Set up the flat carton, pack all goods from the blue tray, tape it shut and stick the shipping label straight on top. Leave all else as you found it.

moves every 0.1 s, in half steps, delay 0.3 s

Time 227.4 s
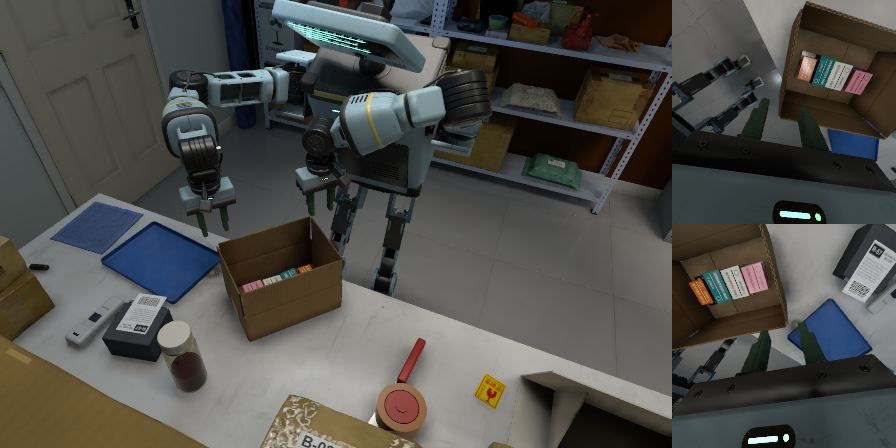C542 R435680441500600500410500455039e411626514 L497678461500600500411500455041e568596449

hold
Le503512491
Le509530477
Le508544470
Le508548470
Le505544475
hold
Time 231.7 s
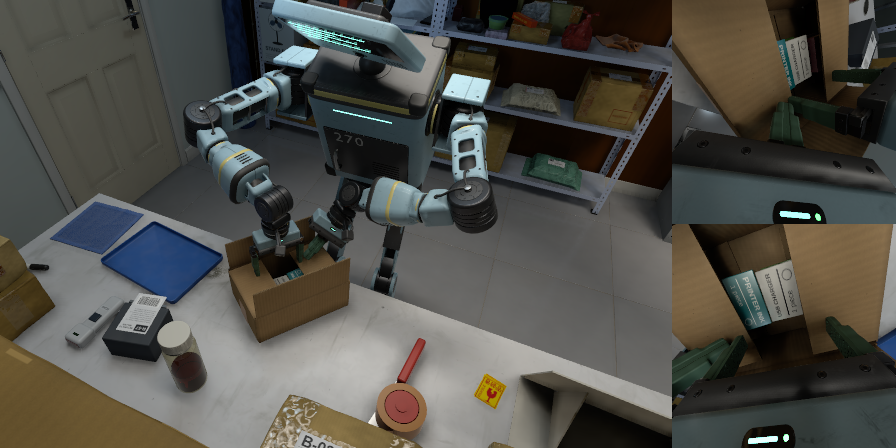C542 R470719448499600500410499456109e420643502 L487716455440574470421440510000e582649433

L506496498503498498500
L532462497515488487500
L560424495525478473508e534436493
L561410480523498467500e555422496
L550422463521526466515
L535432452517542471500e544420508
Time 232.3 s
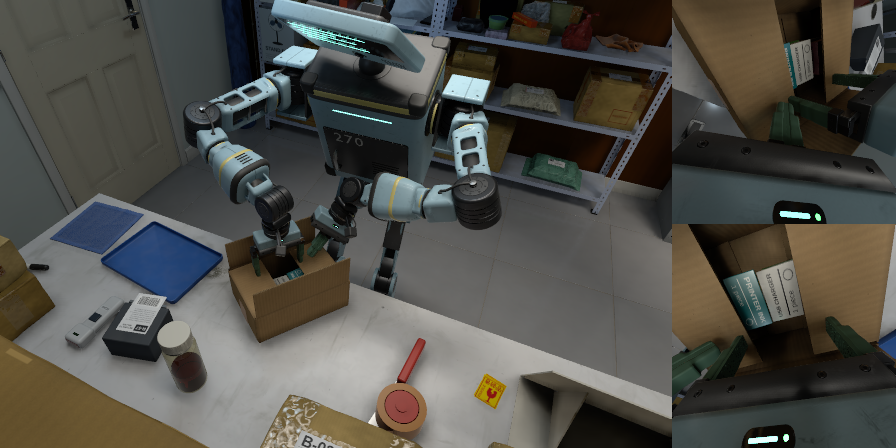C542 R470719448500600500410500455109e420643502 L491711455446580472417444501000e583646432

L525444451512548475500e527444508
L523452448510552479514
L521462442509556484500e516512499
L519472436510558490522e508538494
L515490427512560499500e500560493
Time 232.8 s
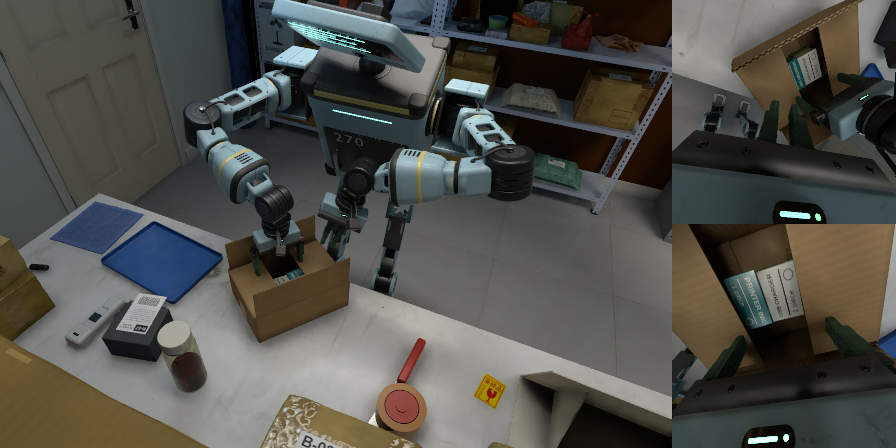C542 R470719448500600500410500455109e420643502 L502692445466594497408468520021e595627433

L512504419512562506529e488578494
L512514414511564509500e471576496
L512518414511562509500e453552498
L503526427510552508504
L493548447506534505500
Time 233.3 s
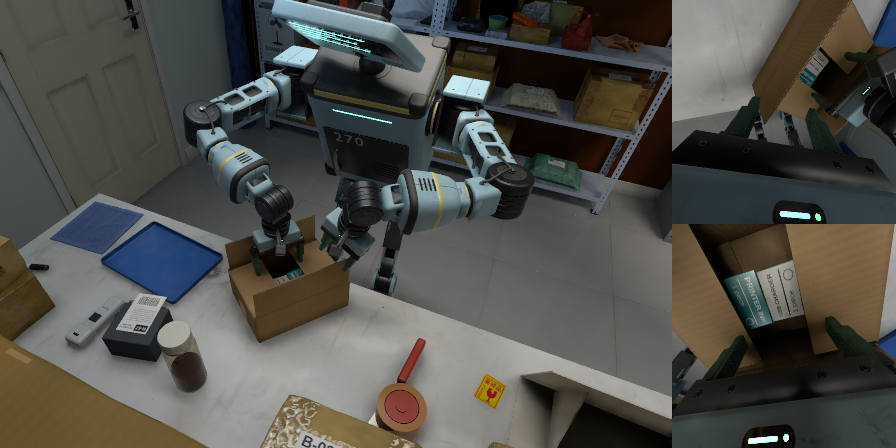C542 R470719448500600500410500455109e420643502 L506688426474594523430465563071e596638432

L481558469502516503500
L476554490498506501500
L476534507
L479516522
L482504530
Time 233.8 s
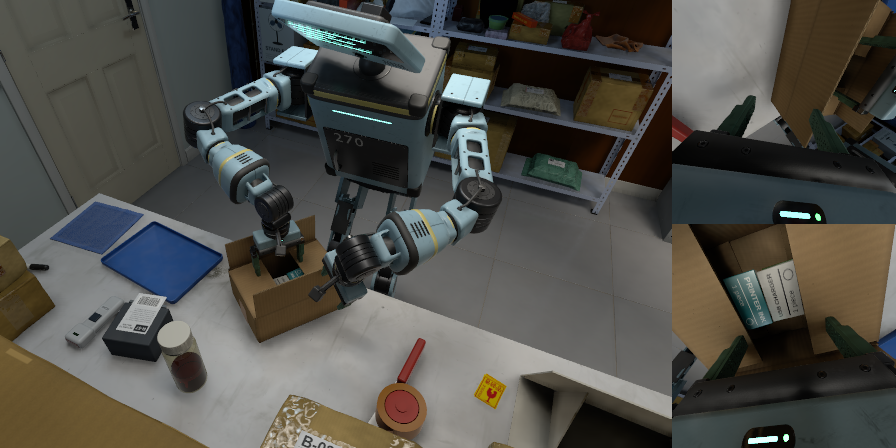C542 R470719448500600500410500455109e420643502 L505698412479590538456457579076e582649432

L483506531
L485506527
L491506516
hold
hold
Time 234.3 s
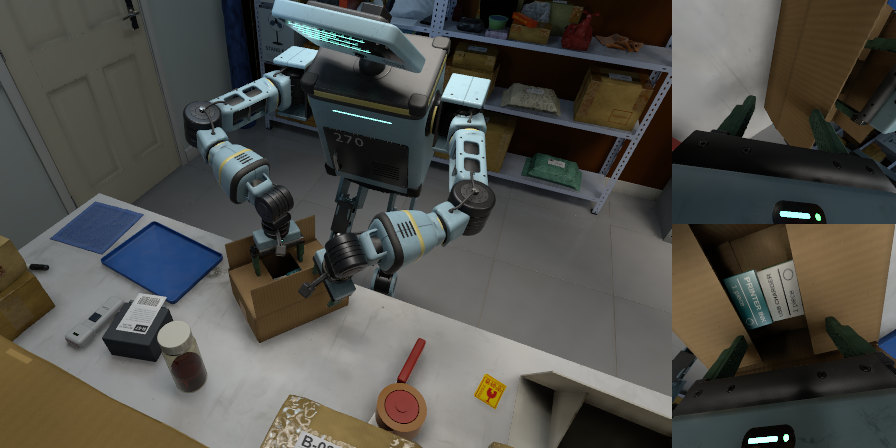C542 R470719448500600500410500455109e420643502 L499702418479591537456458579075e580651433

L492512517
L484522530
L482532534
L484540533
L484548530
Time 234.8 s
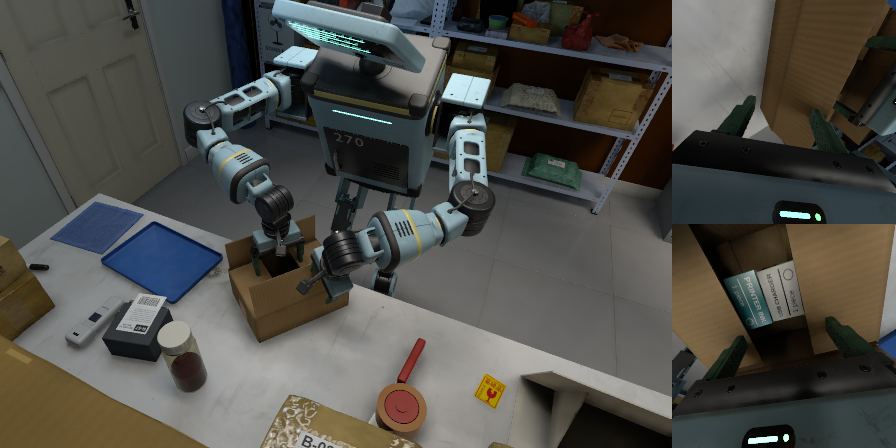C542 R470719448500600500410500455109e420643502 L497703421479590537457457579076e579653433

L486554529
L489554522
L492552517
L497550509
L498546504
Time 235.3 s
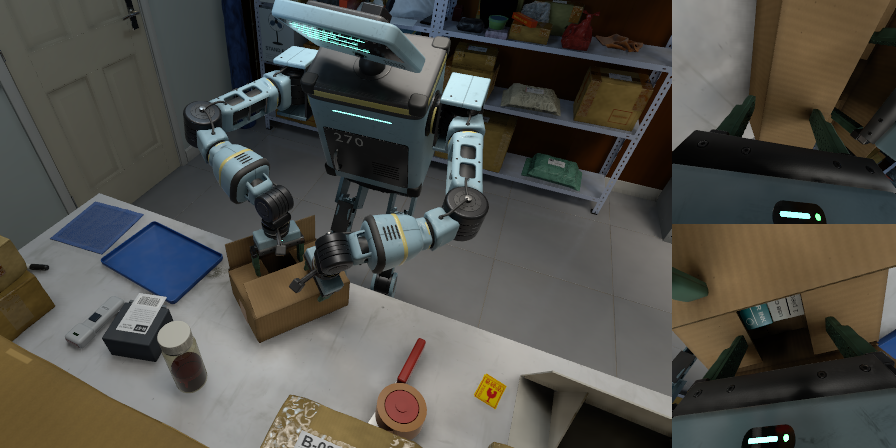C542 R470719448500600500411500455109e420643502 L493712429479590538457456579076e578657434

L501530502
hold
hold
R503452512500496500497 L503522501
R507400524498494497500 L503526501
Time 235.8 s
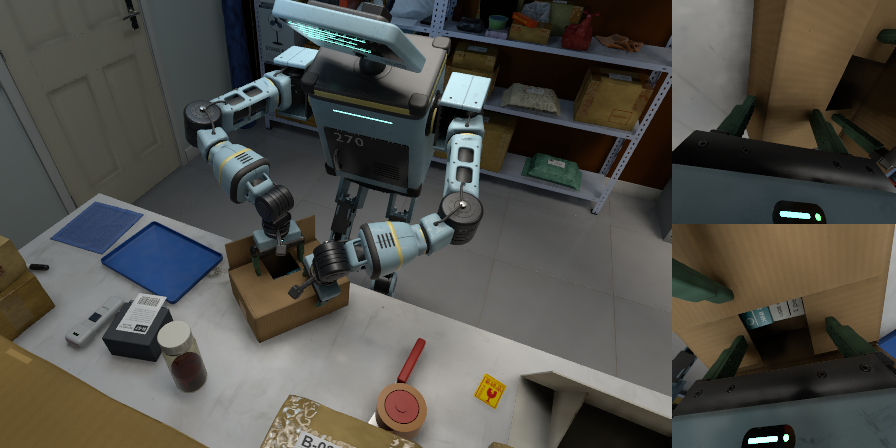C542 R471719448500600500411500455109e420643502 L492720431478590538457456579076e577662435

R507378534484494491497 L503526501
R504390545473496485500 L501528502
R497422560460498477497
R491458569450500473500
R492500566452500472497
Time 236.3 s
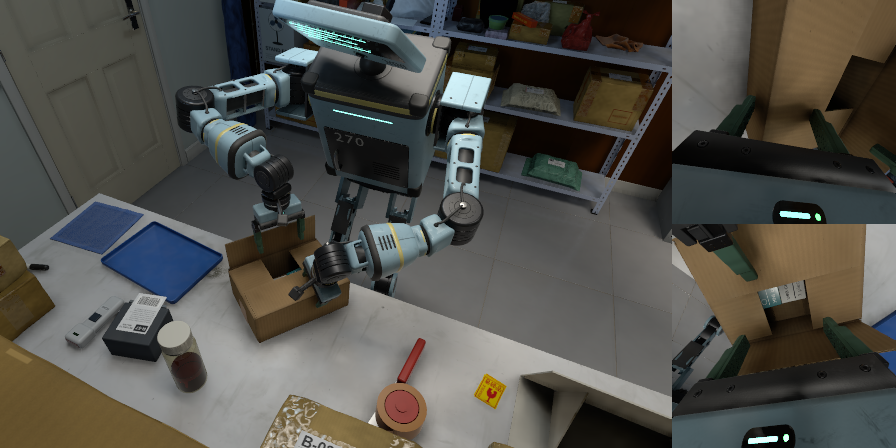C542 R472699454504600492412500452103e415635508 L492720431477589539458455578077e577662436

R499528552459498475500
R508542526470498482497e478542566
R514540500483500490500e494530519
R517526479492500496497
R517512469
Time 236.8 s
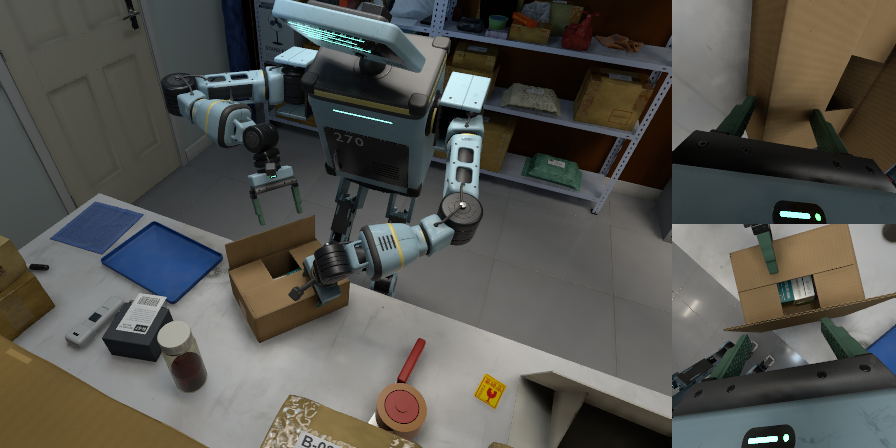C542 R472695470525585454412500452094e396639538 L492720431477589540458454578077e577662436

R515506465500500500497
R513508469
R508506480500500500497
hold
R501502494500498500497
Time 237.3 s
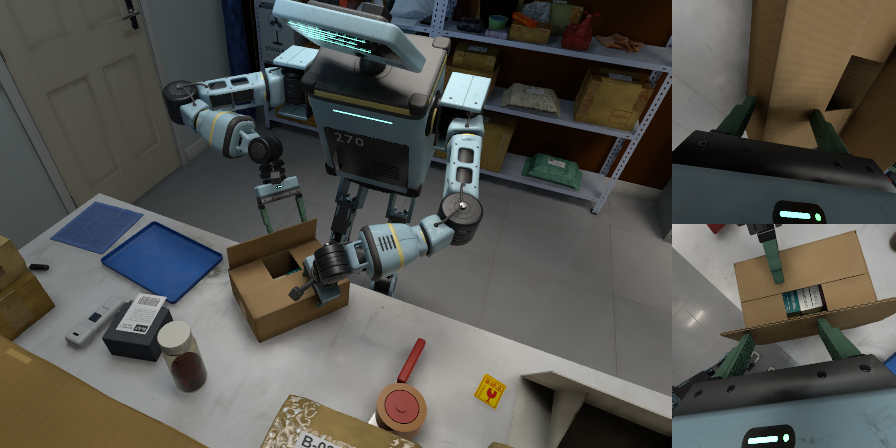C542 R476700464527582449412500452088e397644536 L492720431477589540458454578077e577662436

hold
R499502496500500500497
R499502496
R499502496502498499497
hold
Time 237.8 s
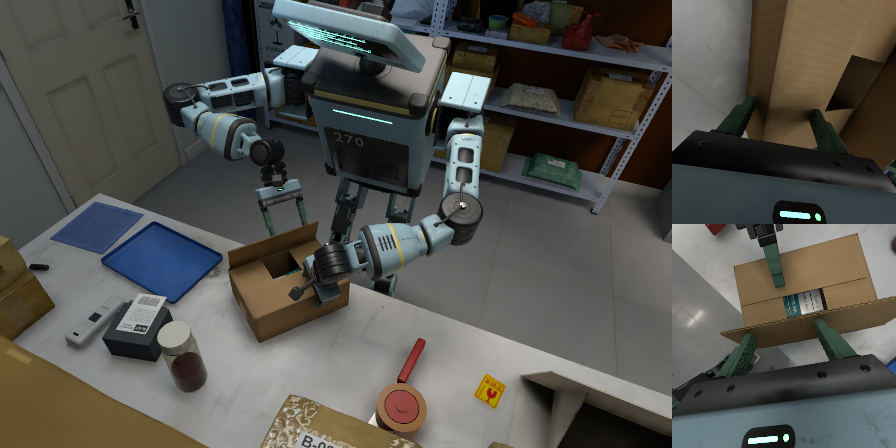C542 R477700463527582449412500452079e398645533 L492720431477589540458454578077e577662436

R499502496500500500497
hold
R501502497500498500497
hold
R499502496499500498497
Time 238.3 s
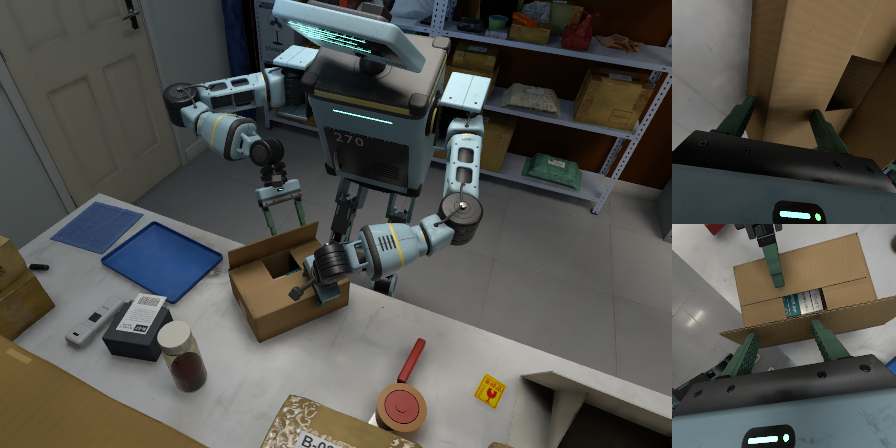C542 R477700463527582450412500452073e398645533 L492720431477589540458454578077e577662436

hold
R499502496500500500497
hold
R499502496502498499497
hold
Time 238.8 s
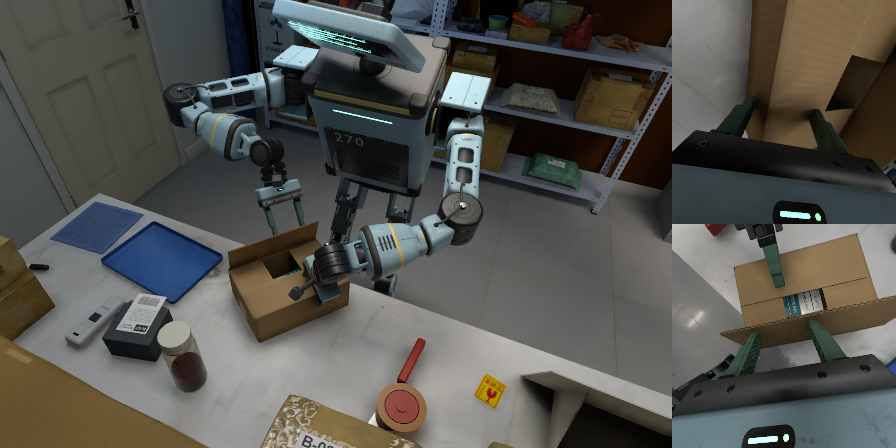C542 R477700463527582449412500452064e398645533 L492720431477589540458454578076e577662436

R499502496500500500497
hold
R501502497500498500497
hold
R499502496500500500497
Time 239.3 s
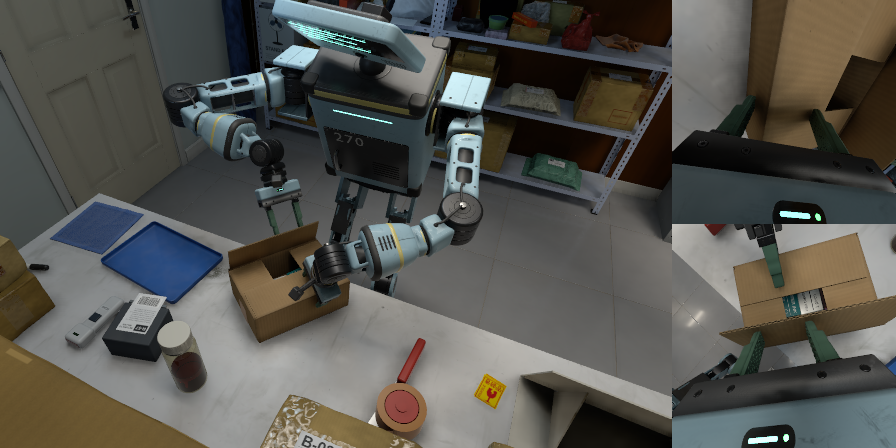C542 R477700463527582450412500452058e398645533 L492720431477589540458454578077e577662436

hold
R501502497500500500497
hold
R501502497500498500497
R499502496
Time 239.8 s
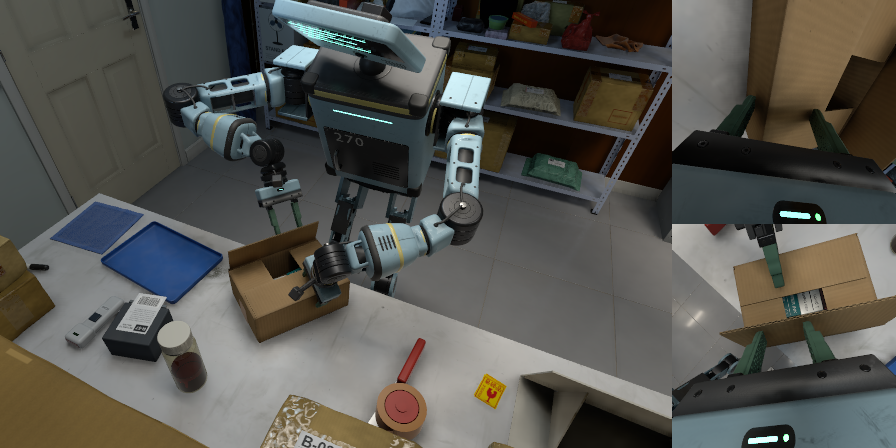C542 R477700463527582450412500452049e398645533 L492720431477589540458454578077e577662436

R499502496502500499497
hold
R499502496499500498497
hold
R499502496500500500497
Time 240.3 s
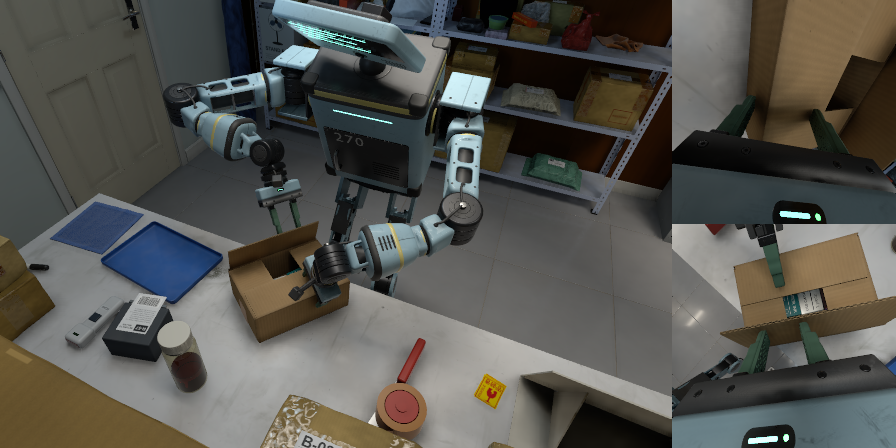C542 R477700463527582450412500452043e398645533 L492720431477589540458454578077e577662436

hold
R499502496500498500497
hold
R501502497500500500497
R501502497
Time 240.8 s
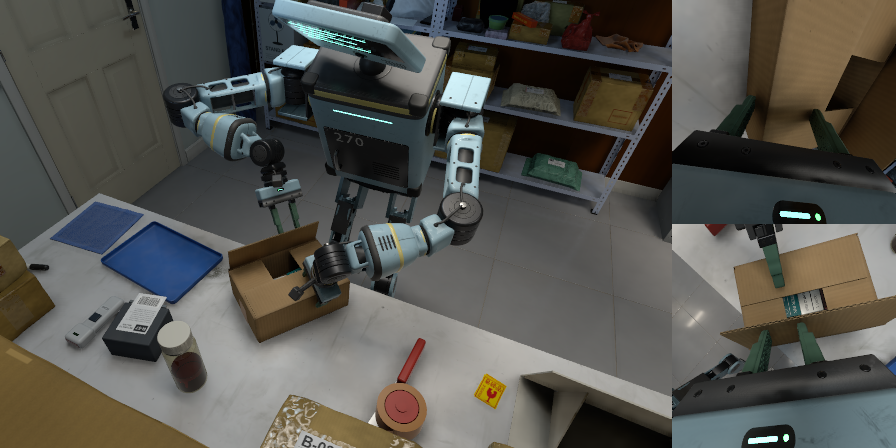C542 R477700463527582450412500452034e398645533 L492720431477589540458454578077e577662436

R501502497500500500497
hold
R499502496502500499497
hold
R502506489500500500505
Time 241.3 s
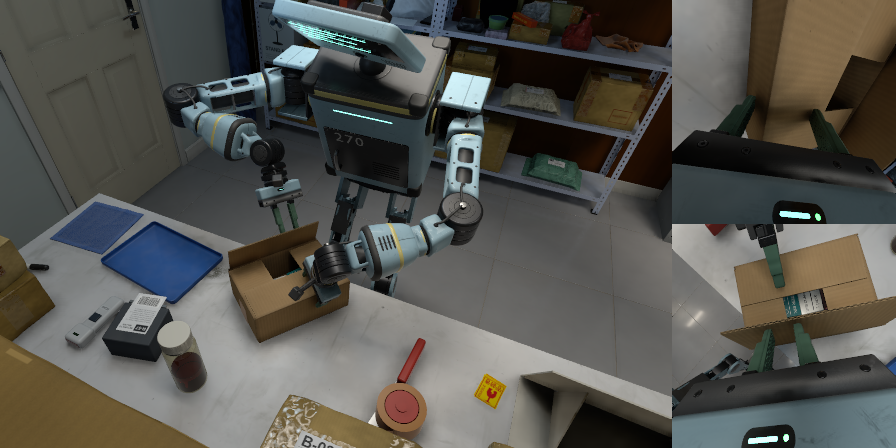C542 R477700463527582449412499452028e398645533 L492720431477589540458454578077e577662436

R507516478
R513526469 L503526501
R517530464e517512464 L503522501
R518534463e522512461
R519538460504500502500 L502520499
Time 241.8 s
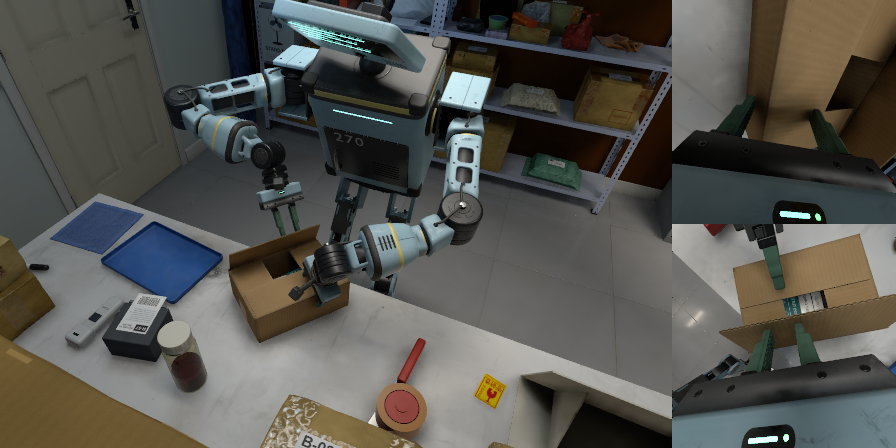C542 R478702461527582450412500452030e399646531 L492720431477589539458454578076e577662436

R517540464507500503500
R514538471508500504500
R510538479508500504500
R505544487508500504500
R500538493505500504500
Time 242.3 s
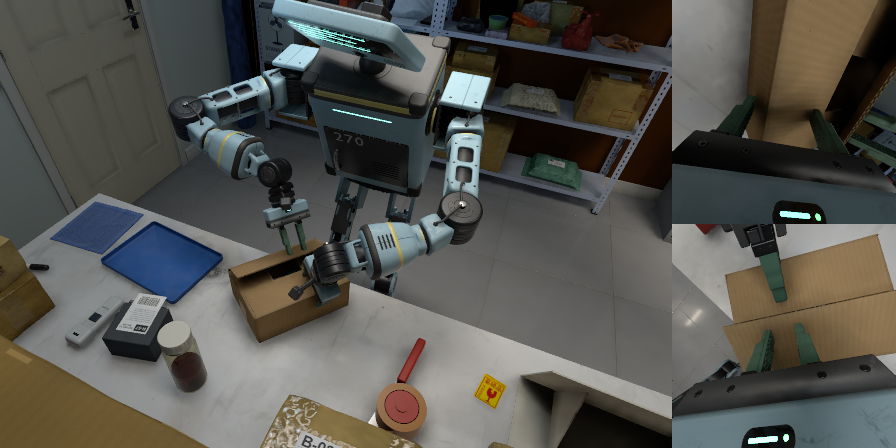C542 R483710452527584452412500452030e405649521 L492720431478589539457455579076e577662436

hold
hold
R495484503 L504498495
R492456510e490466507 L508472490
R490422517501500502500 L512436482
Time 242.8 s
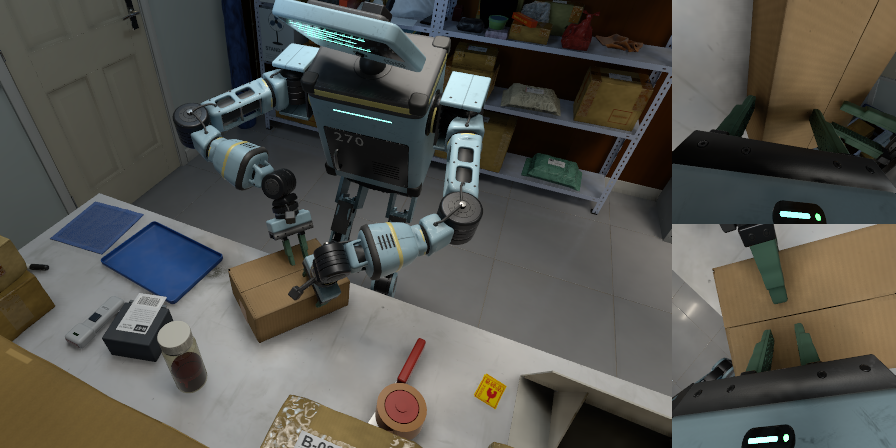C542 R484716450525586456413500451030e408652517 L492720431478589539457455579076e577662436

R488402518501498504500 L518412480
R492404513501486512500 L529408482496500501500
R495428506502472520505 L548422489491498501503
R499454491503458529500e522448475 L574446495488498503500
R504474478503448537508e533452460 L597464504486498505500e615472498
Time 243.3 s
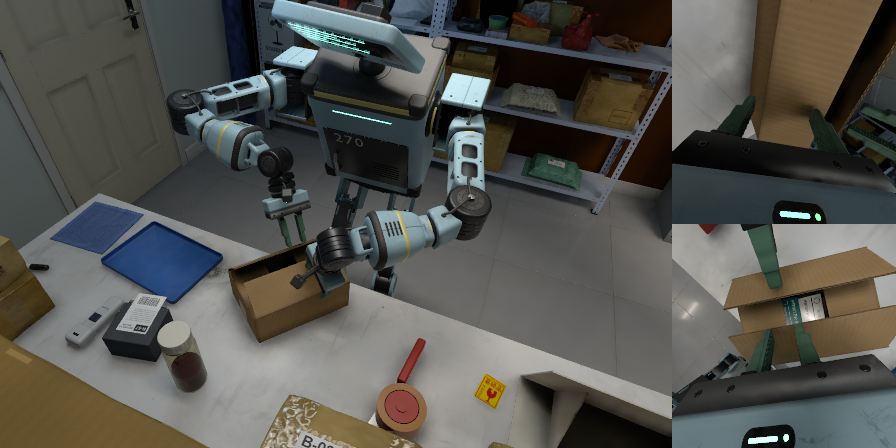C542 R482698453523587456413498450030e405643519 L495705427479591537457458580076e579656434

R510490464504442538500e542462452 L612480508483498504500
R510494454507436539503 L619486511482496505504
R511496446508434536500 L620492512482496505500
R515498441508432533504 L621492514482498505500
R516498438509432528500 L620488512482498505500
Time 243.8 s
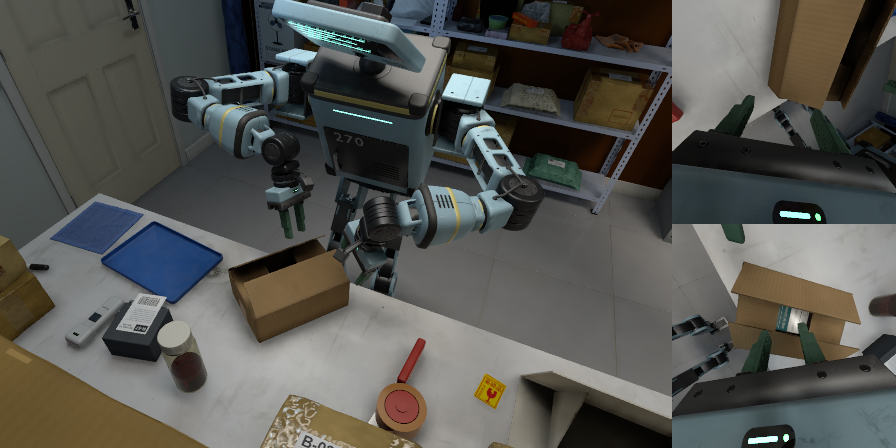C542 R483689447512594469453478414041e414628509 L522693428474594522456469584083e612646434

R516498435511432524503 L620488512482498505504
R517500437513430523500 L622488511481496504500
R517502440514428520503 L622488511481496504500
R516502445513428515500 L622488511482496505500
R513502452512428511503 L622488511482498505504
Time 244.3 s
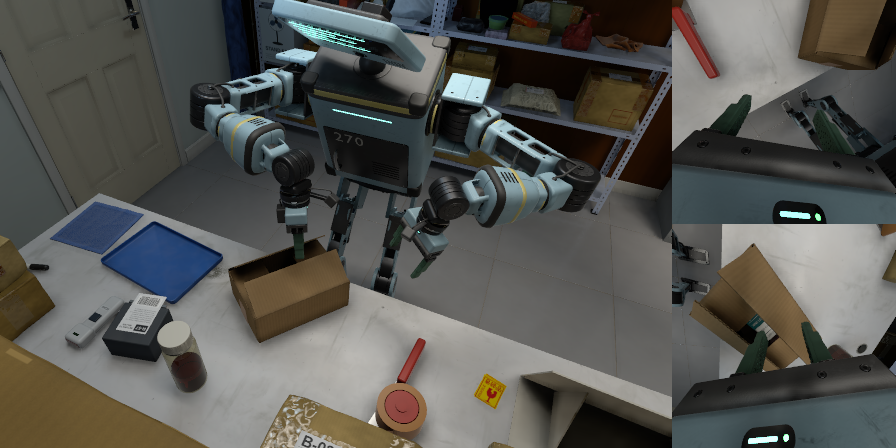C542 R487689432504598482512482402048e428627497 L551691431469595505455481587087e640645447

R508502463513426508500 L622486511480498506500
R505504472512428506500 L616488510482496505500e570490641
R505502482509444503500 L591490508485496503500e540494611
R503502491507464503500 L558494506489498502500e523498576
R499500496503482501500 L528498502
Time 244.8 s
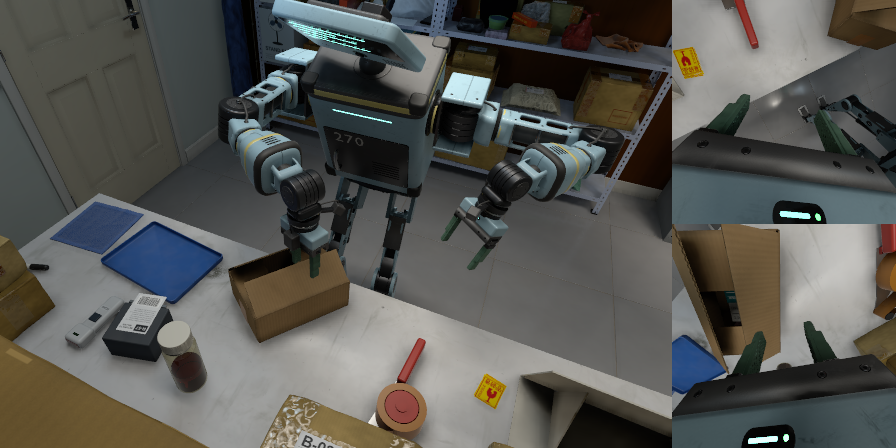C542 R490689419501600497576498435054e449631486 L587687434464592485452496588091e670640486

R499500498500494500503 L509498499
hold
hold
hold
hold
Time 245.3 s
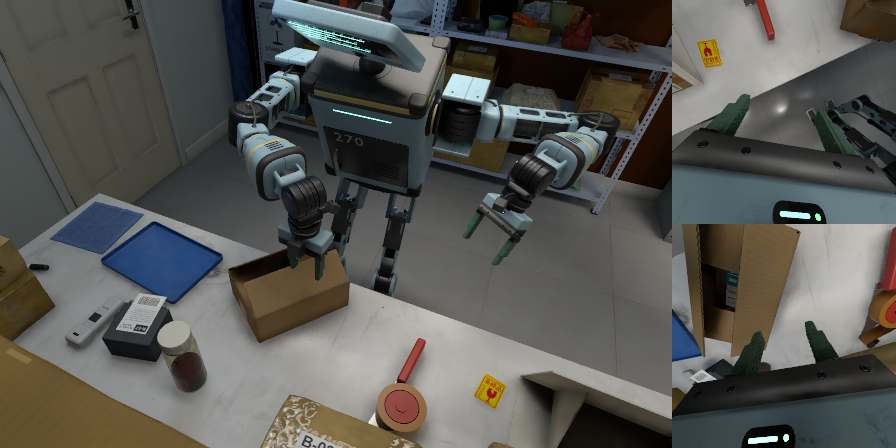C542 R491689418500600501586500449057e453632485 L595686434463591480452499588091e673640496

B500501500
B501504500
B501508500
B501513500
R502500499 B502517500
B502521499
B503525499
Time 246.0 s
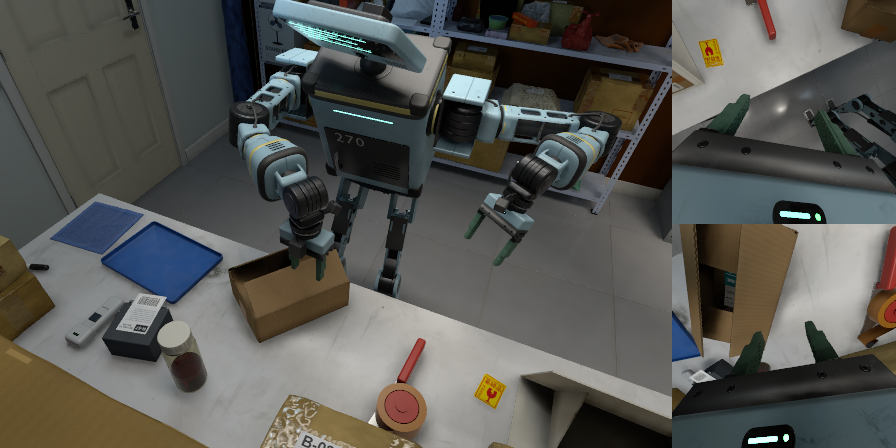C542 R492689417500600500586500449057e454632484 L596686434463591480452500587091e675640495

B503528500
B503531500
B503534499
B504536499
B504537500
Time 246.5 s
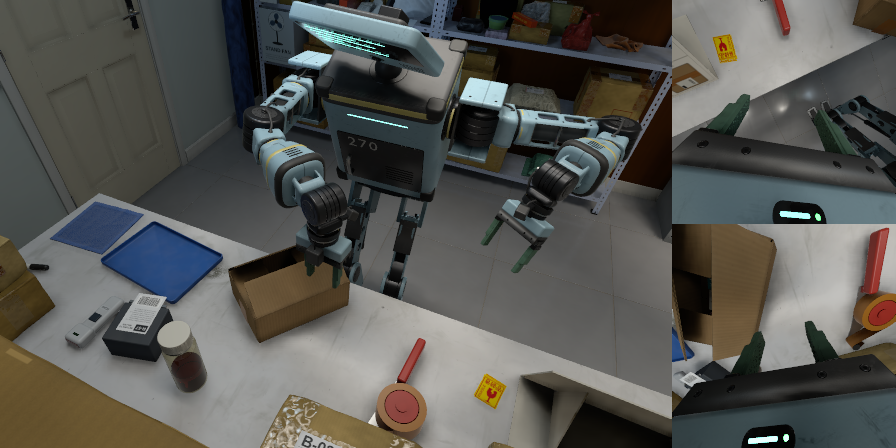C542 R502689411500600500586500449057e464632478 L606686428463591480452499588091e685640489

B504537500
B504538499
B505538499
B504538499
B504536500
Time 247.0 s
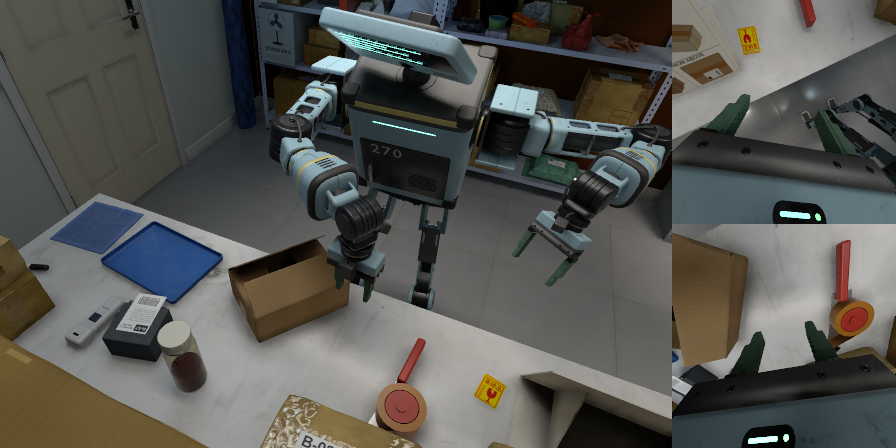C542 R521689401500600500586500449057e485632467 L625686417463591481452499588091e705640478

B504535500
B504533500
B503530499
B503527499
B502524500
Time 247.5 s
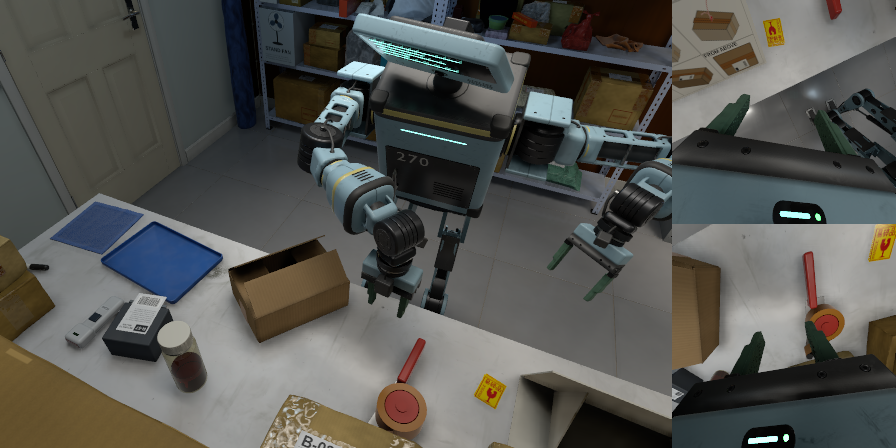C542 R536689392500600500586500449057e499632459 L641686408463591481452499588091e719640470

B502520500
B502515500
B501511500
B501507500
hold
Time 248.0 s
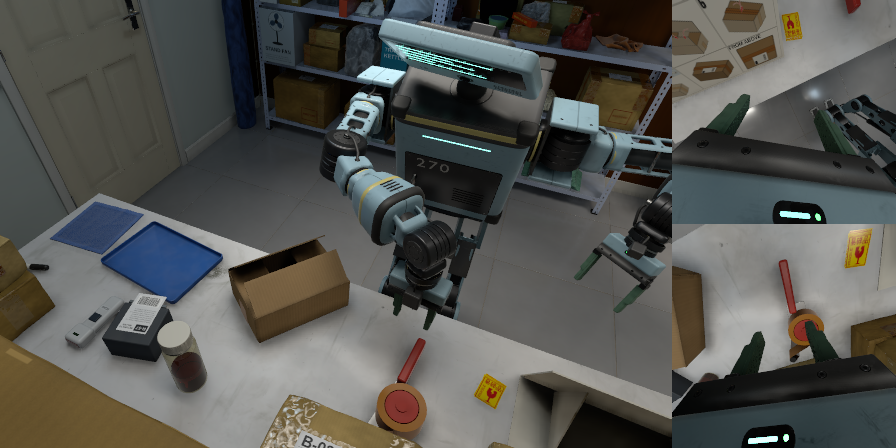C542 R549689385500600500586500448057e511632452 L653686401463591481452499588091e731640463

hold
hold
hold
hold
hold
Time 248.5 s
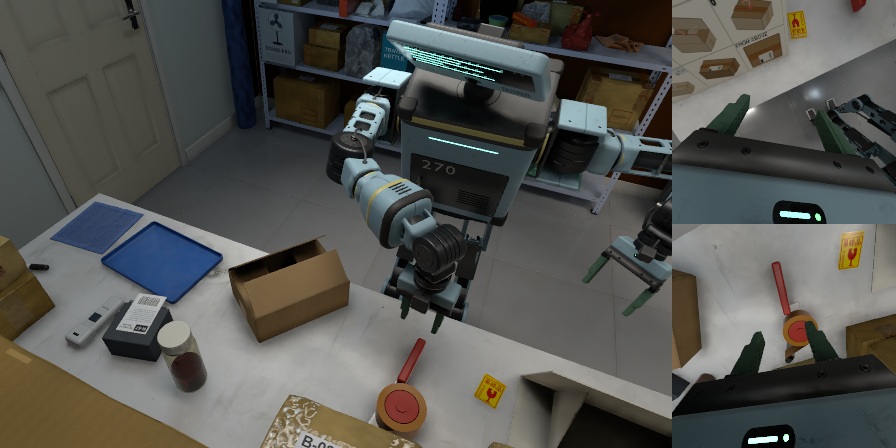C542 R551689383500600500586500448057e514632451 L655686399463591481452499588091e734640461

R502554499
R502610499500498500500
R503638500
R503628498498498501500
R503620500498498501500
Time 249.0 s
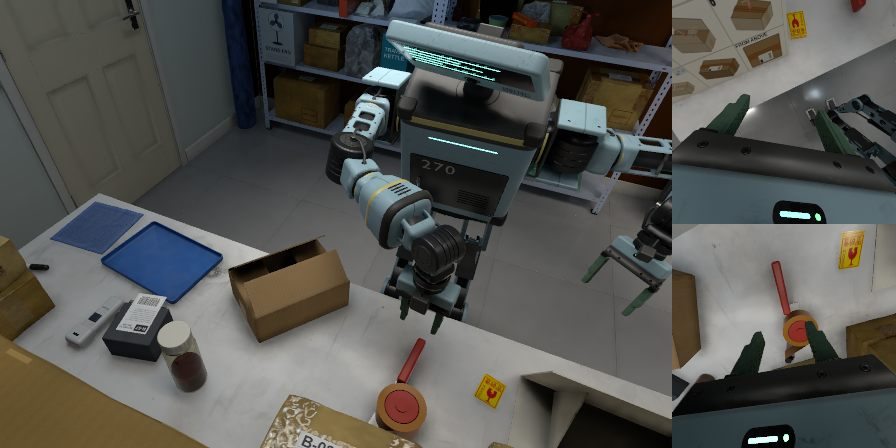C542 R551693383500600500586500448057e514634450 L655686400463591481452499588091e734639461

R503608500
R500588500
R500570500
R499562498
R500558500500498500460
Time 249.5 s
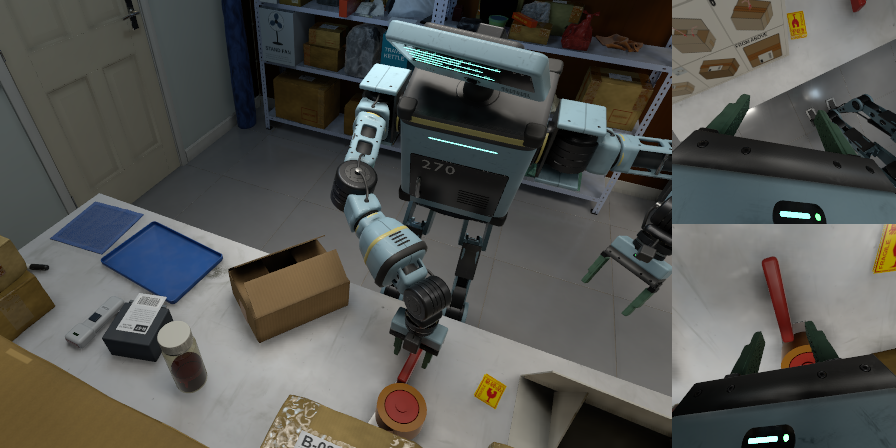C542 R552729384500600500587500450057e519655450 L655686399463591481452499588091e734640461

R500534500500500500460
R500510500500500500460
R499500498500500500460
R500500500500500500472
hold
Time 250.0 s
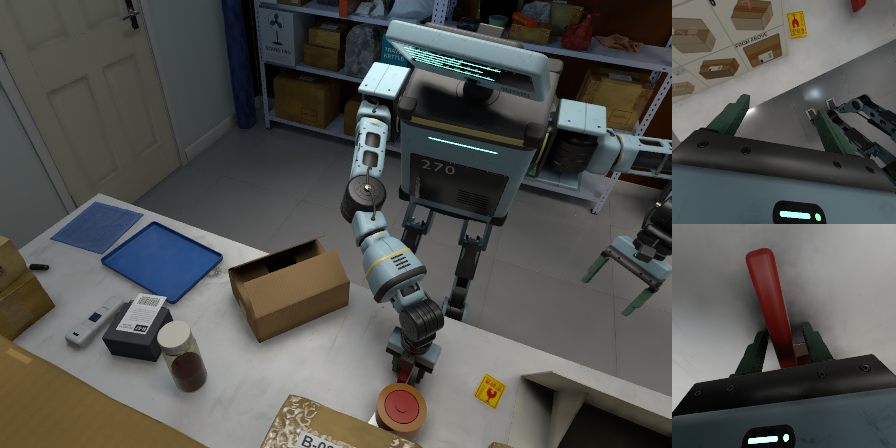C542 R552742384500600500587500450041e523662450 L655686399463591481452499588091e734640461

R500500500
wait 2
R500482500
R500460500
R500430497
R502406499
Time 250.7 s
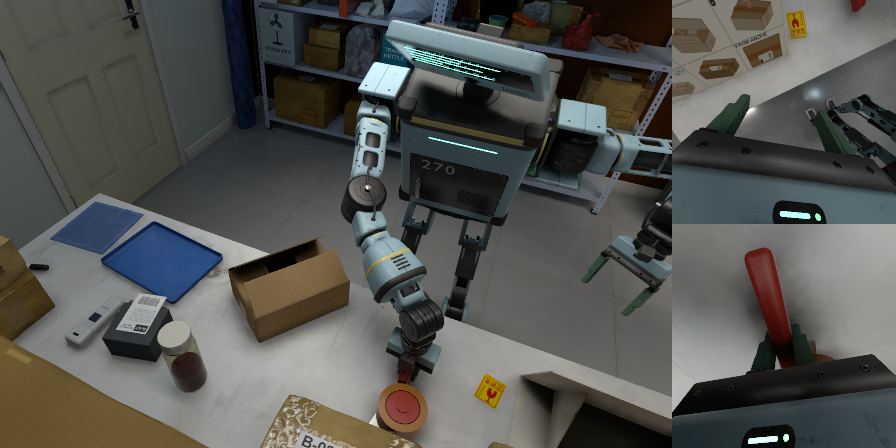C542 R552742384500600500587500450021e523662451 L655686399463591481452499588091e734640461

R505388497494500499500
R511382492494502495500
R531388481487508482500
R552396469483516468500
R570404461478520454500
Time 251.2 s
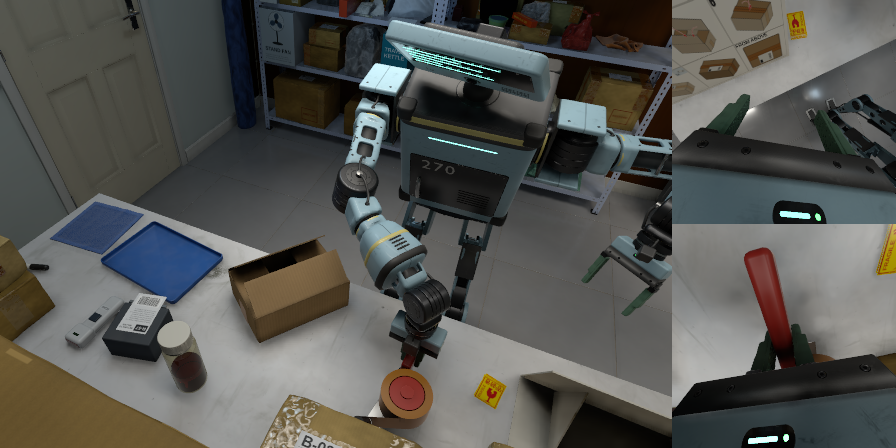C542 R553723383501600500587500450021e517651450 L655686399463591481452499588091e734640461

R581408458476522444500
R581410466478524437500
R572406474483524434500e463514514
R560398480486522431500e461518515
R547392484489522432500
